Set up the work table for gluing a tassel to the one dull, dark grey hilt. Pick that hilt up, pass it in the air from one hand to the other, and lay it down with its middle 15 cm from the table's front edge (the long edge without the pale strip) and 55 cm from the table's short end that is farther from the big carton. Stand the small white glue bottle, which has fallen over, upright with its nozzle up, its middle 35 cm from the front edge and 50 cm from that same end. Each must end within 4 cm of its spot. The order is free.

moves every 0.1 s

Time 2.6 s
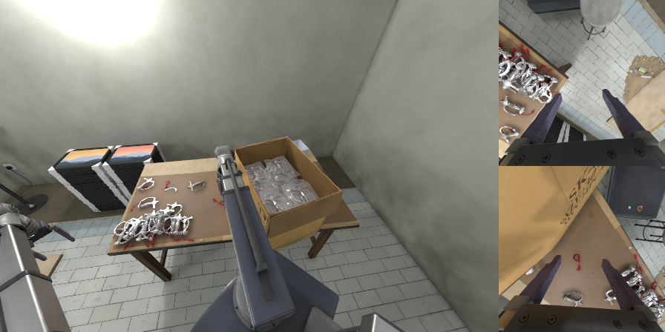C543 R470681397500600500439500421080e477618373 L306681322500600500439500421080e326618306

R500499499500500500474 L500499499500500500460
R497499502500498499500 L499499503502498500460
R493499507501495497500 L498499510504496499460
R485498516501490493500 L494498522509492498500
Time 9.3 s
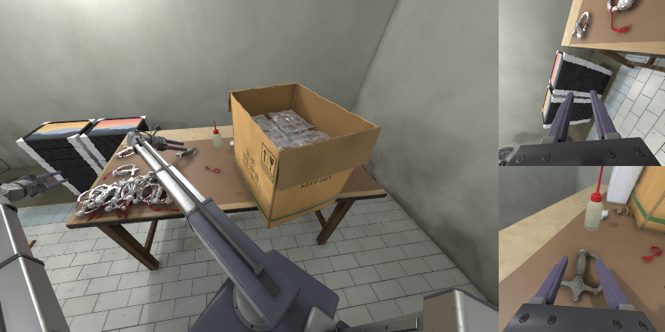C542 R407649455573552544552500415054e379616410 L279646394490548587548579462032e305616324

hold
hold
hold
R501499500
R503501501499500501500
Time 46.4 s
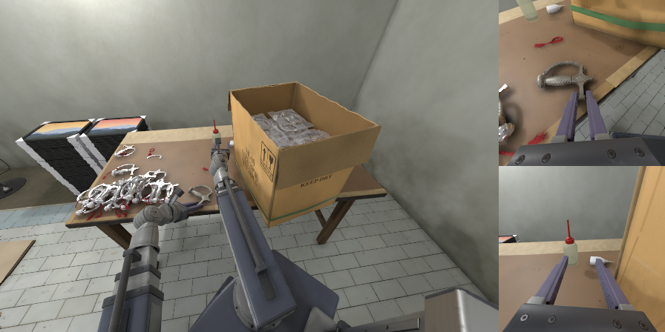C543 R465633436492520598599511506053e479620352 L447662361536566566587501451013e431620295

hold
hold
L500498500501500499500
L500495500502500499500
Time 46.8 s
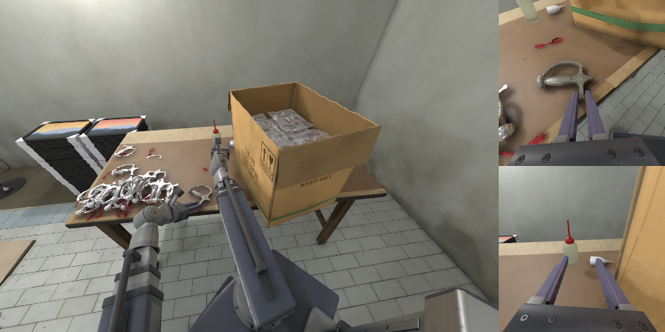C543 R465633436492520598599511506053e479620352 L447661361536566566587501451012e431620295

L500493503503500498500
L500490509505500497500
L500489517505500497500
L501491525504500498500
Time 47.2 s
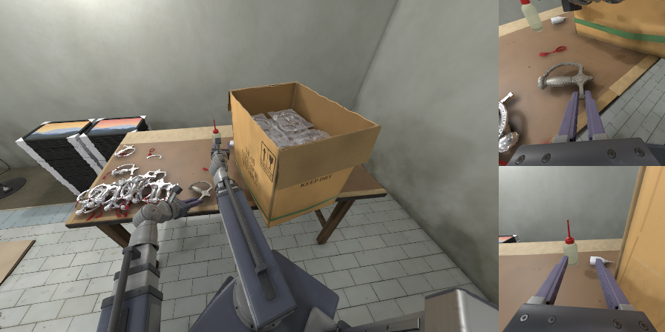C543 R465633436492520598599511506053e479620352 L447659364538561569587501451012e430620297

L502495529
L502500529500500500500
L501504522498500502500
L500508514496500503500
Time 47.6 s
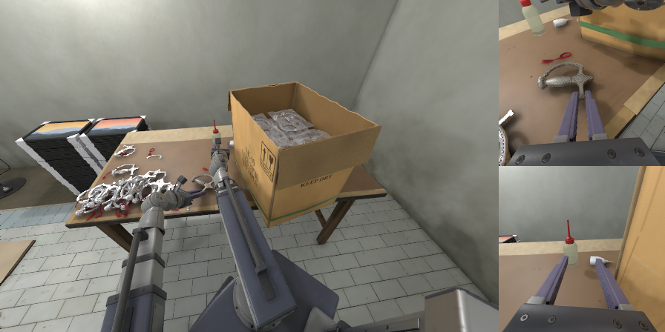C542 R465628437492520598599511506053e479615353 L448655377538562569587501451012e430615309

L500508506496500502500
L499506502497500502500
L499503500498500501500
hold
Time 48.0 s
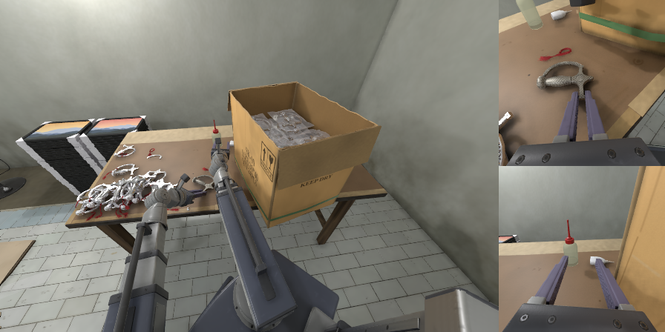C543 R465633436492520598599511506053e479620352 L448662378536566566587501451012e431620312

hold
hold
L500500500499499500514
hold
L500500499
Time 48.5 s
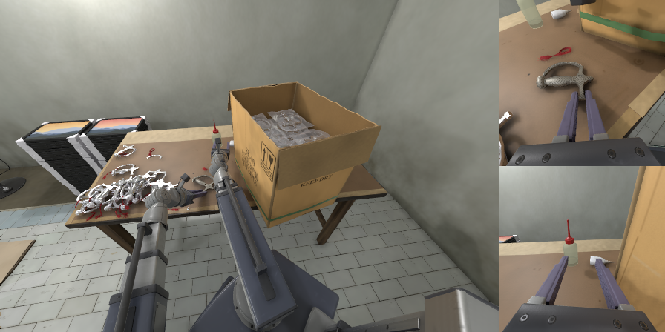C543 R465633436492520598599511506053e479620352 L448662378535566566588501452018e431620312

hold
hold
hold
L499497499501500499506
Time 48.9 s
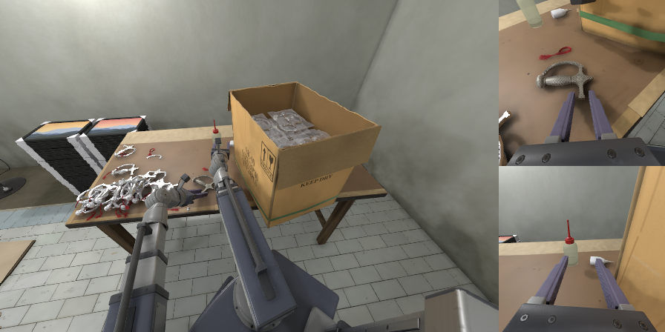C543 R465633436492520598599511506053e479620352 L448662377536566566588501452030e431620312

L498494497503501498500
L496489493505501497500
L492483487508500495500
R498501502499501500460 L490479483510500494500
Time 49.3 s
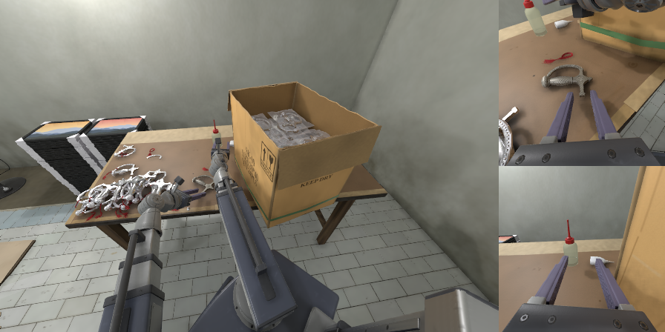C542 R465628437492520598599511506053e479615353 L445652375539558571587500451032e429615308

R496504506497503500460 L490478481510500494500
R494510514495506501460 L491482484508500495500
R493516522492510502500 L493488489505499497500
R496521529490515502460 L496493494503500499500
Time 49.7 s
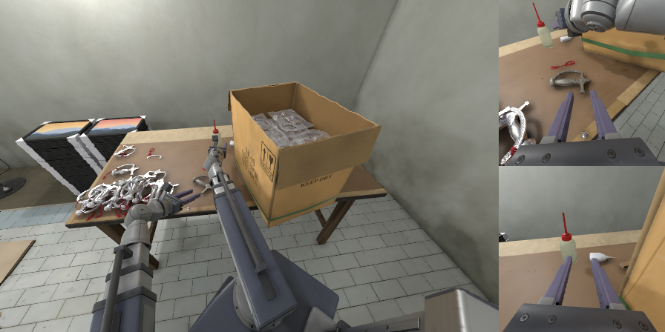C543 R463638443503528596599512494033e473620358 L442651368542549576588500452032e425620297

R502523532488520501500
R509522531488524499500
R516519529489526498500
R521514525491527498500
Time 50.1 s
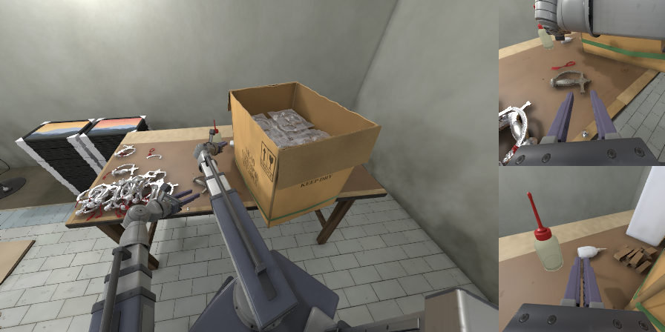C543 R468647456534542584591508459003e459620378 L442651368543548577587500451032e424620296

R523511522492527498500
R522508519493526498500
R517506516495523499500
R511504511496518500500
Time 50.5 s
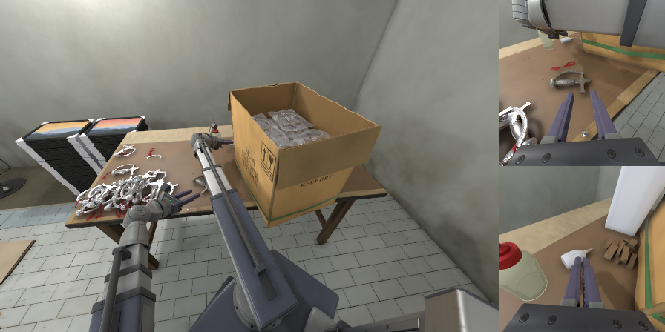C542 R476646465561548563572502430003e449615400 L442646369542548577587500451032e424615297

R506503507497512500500
R502502504498506500500
hold
hold
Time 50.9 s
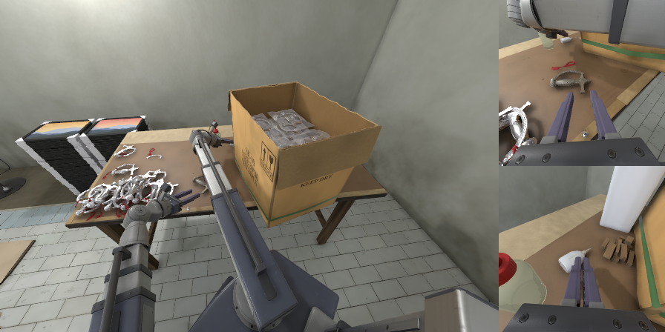C542 R477647466565550557566500425003e446615408 L442646369542548577587500451032e424615297

hold
R503499502
R507499505
R514499510500499500500
R519500515500499501500
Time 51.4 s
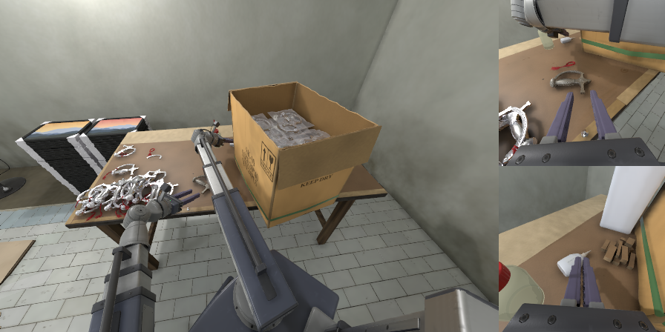C542 R480647469565550557566500425003e449615410 L442646369542548577587500451032e424615297

R524502518499499502500
R526505520498498503500
R525511519495498505500
R520515516494499507500
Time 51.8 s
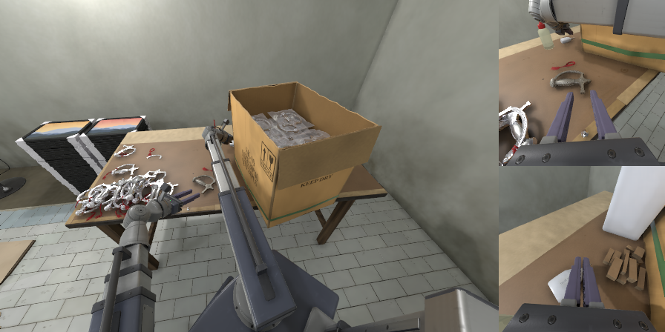C542 R490650477562555557568500426003e460615417 L442646369542548577587500451032e424615297

R512516509494500507500
R507514503494500507500
R503509495496500505500
R500504488
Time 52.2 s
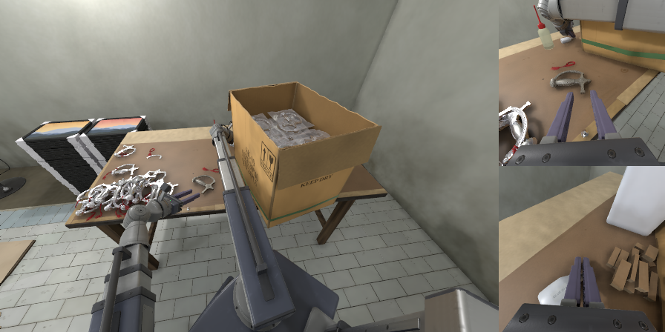C542 R494656479556564552568501426003e466615422 L442646369542548577587500451032e424615297

R497500480499500501500
R495499475
R492499473
R489499474
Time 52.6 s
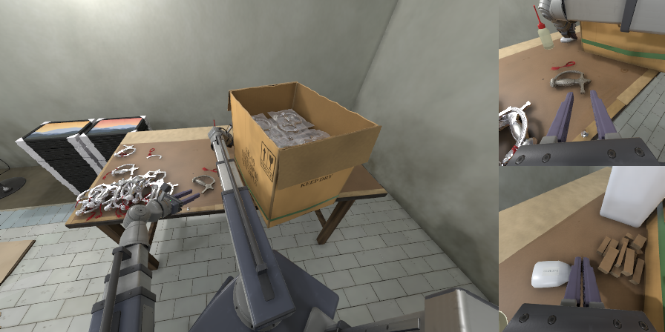C542 R492657470555565552568501427003e465615413 L442646369542548577587500451032e424615297

R484498478
R480498482
R476499488
R475499493
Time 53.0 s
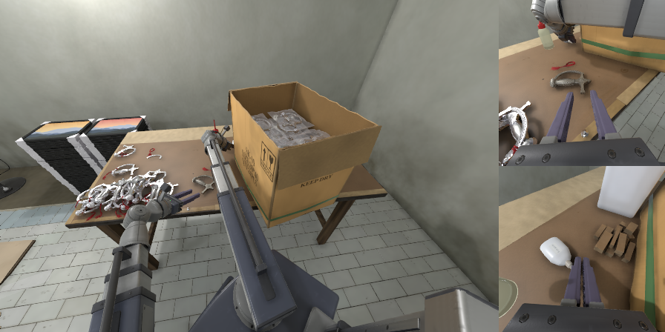C542 R484656462555565552568501426003e459615406 L442646369542548577587500451032e424615297

R475498497500500499500
R478496499501500499500
R483492498502499497500
R489489497503498495540
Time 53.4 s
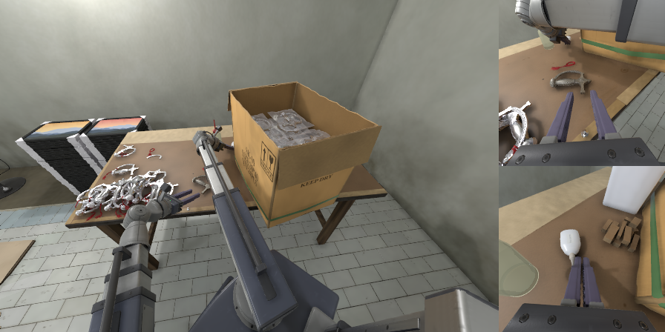C542 R475655461557563553568500427003e450615406 L442646369542548577587500451032e424615297

R495486497505493494540
R500485499505488495540
R503488502504484496540
R503491505504483498540
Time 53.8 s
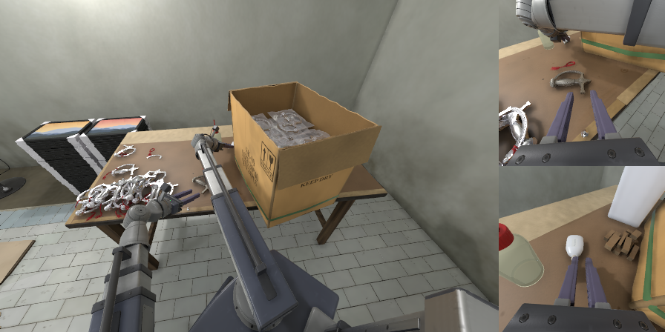C543 R475655460552556565578499438018e453620397 L442651368543548577587500451032e424620296

R501494506503486499540
R499495504502490500540
R498497503501495500500
hold
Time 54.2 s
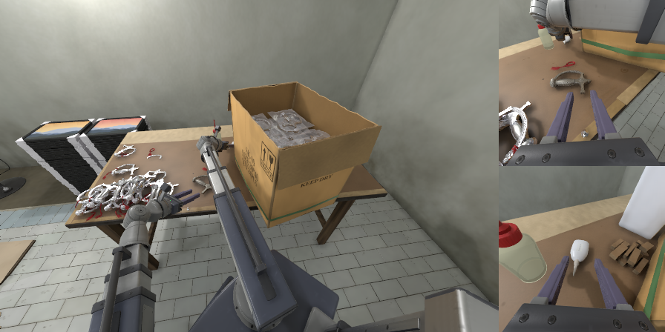C542 R475649463542553573587500450054e458615394 L442646369542548577587500451032e424615297

hold
R500499499
hold
hold
R501499501
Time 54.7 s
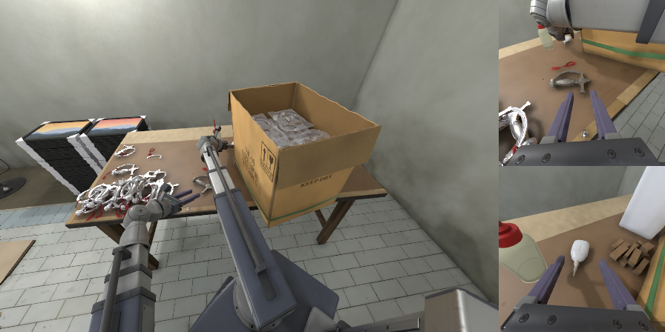C542 R475649463542553573587500450067e458615395 L442646369542548577587500451032e424615297

R502500504
R504501508499500501500
R505503511498500501500
R506504514497500501500
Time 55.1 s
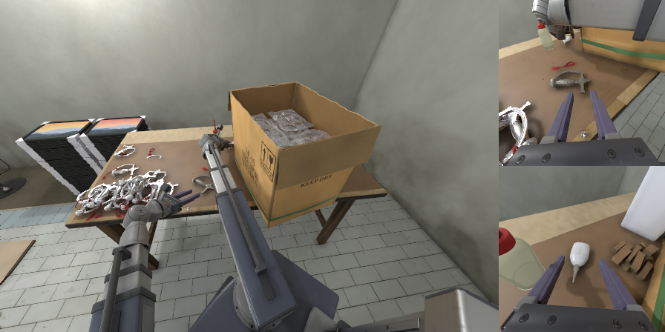C543 R477655466542555572587500450067e460620397 L442651368543548577587500451032e424620296

R507505515497499502500
R508507515496499502500
R508508515495500502500
R505508513495500503500
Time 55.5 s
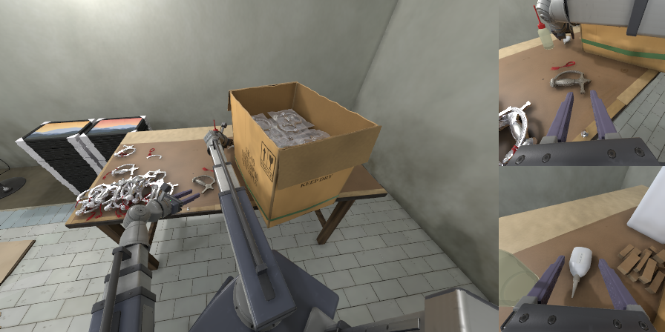C542 R480654474539561569587500451067e463615406 L442646369542548577587500451032e424615297

R505508510496500503500
R503506506496499503500
R501504503
R500502500498500501500
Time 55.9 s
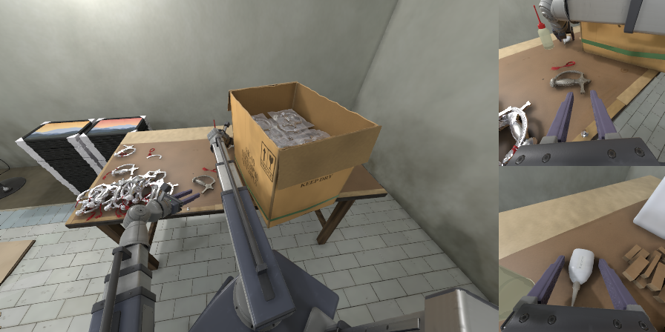C542 R481657476537565566587500451067e465615411 L442646369542548577587500451032e424615297

hold
R500499499500500500500
R500498500500500500494
hold
hold
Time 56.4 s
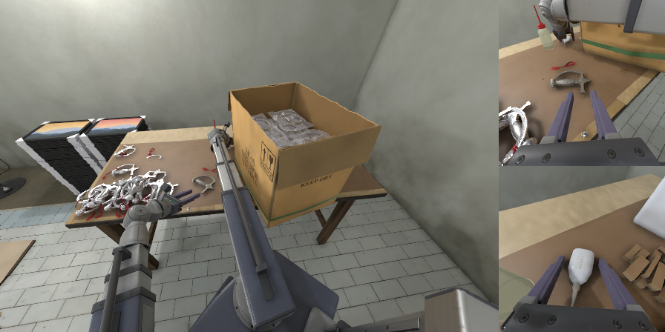C542 R481657477537566566587500451067e465615411 L442646369542548577587500451032e424615297

hold
hold
R500498499500500500494
hold
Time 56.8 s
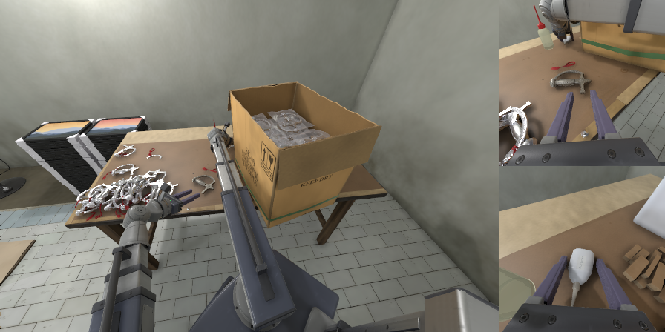C542 R481657476537566566587500451055e465615411 L442646369542548577587500451032e424615297

R499498499500500500494
hold
R500498499500500500494
hold
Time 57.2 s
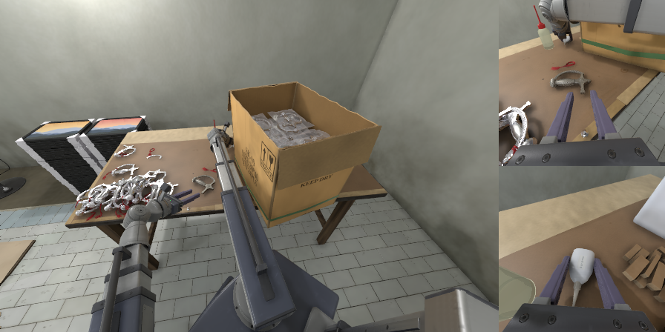C542 R481657476537566566587500451046e465615411 L442646369542548577587500451032e424615297

R500499500500500500494
hold
R500499499500500500494
hold
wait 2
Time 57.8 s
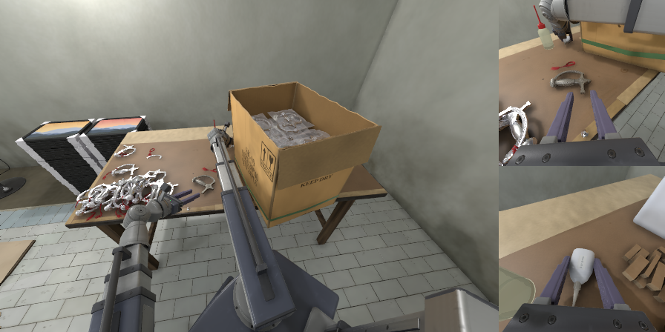C542 R481657476537566566587500451045e465615411 L442646369542548577587500451032e424615297

R499496500 L500496499
R499490500e500491500 L500490499e500491500
R499482499e500484500 L500483499e500484500
R500479499e501481499 L499479499e500481500
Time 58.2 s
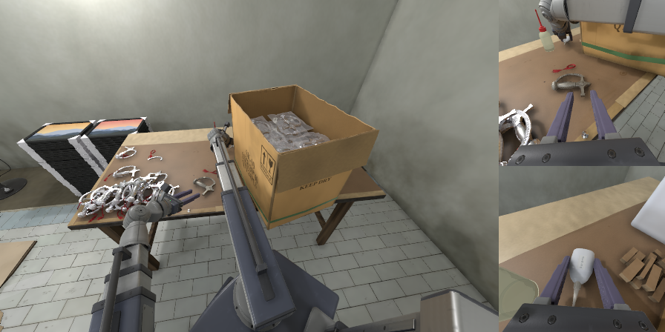C543 R480658473536566566588500452045e465618408 L442647365542548577588500452032e424618294

R500482499e501484499 L499482499e500484500
R500490500
L500497500
hold
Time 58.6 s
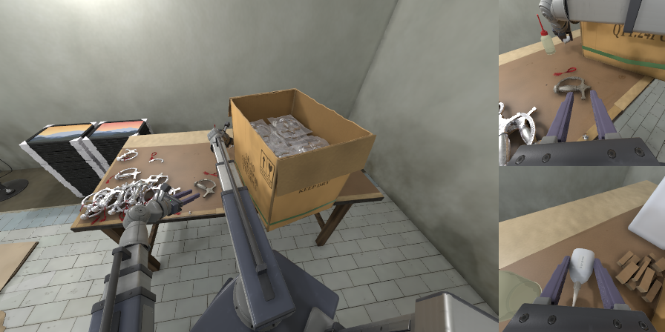C543 R482656472537566566587500451045e466615407 L443645364542548577587500451032e425615292

hold
hold
R495498494501500502500
R489497489503499505500
R479496479506498509500
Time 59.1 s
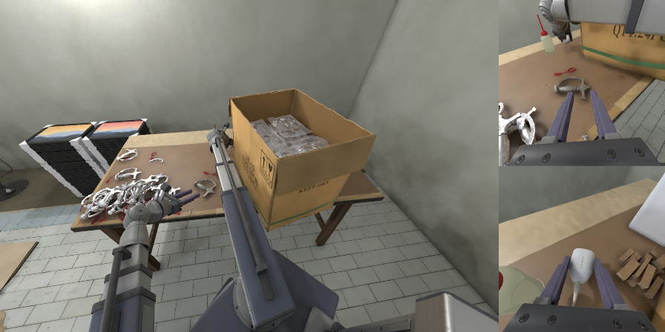C543 R480656470535565567587504452045e466615404 L443645364542548577587500451032e425615292

R470496471507498513500
R463496462508499519500
R459497457508500524500
R457498456506502528500
